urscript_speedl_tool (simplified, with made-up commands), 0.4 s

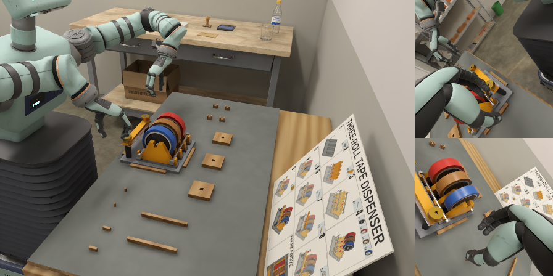R -226 461 719, 0 100 1, 100 0 8, 37, tips 13 14 104, 20 64 105, 6 64 105. L -150 461 1007, 1 100 0, 42 0 91, 37, tips 13 -14 104, 20 -64 105, 5 -64 105. Base. Camera 621, 3 54 84, 100 -5 0

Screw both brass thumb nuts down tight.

right: speedl(in_tool([-0.109, -0.024, -0.032, 0.00, 0.00, 0.00]), a=5)
right: rq_move(138)
right: set_thumb([0.000, 0.000, 0.000])
right: set_index([0.000, 0.000, 0.000])
right: set_middle([0.000, 0.000, 0.000])
left: speedl(in_tool([0.010, 0.111, -0.033, 0.00, 0.00, 0.00]), a=5)
left: rq_move(138)
left: set_thumb([0.000, 0.000, 0.000])
left: set_index([0.000, 0.000, 0.000])
left: set_middle([0.000, 0.000, 0.000])
set_base([0.000, 0.000, 0.000])
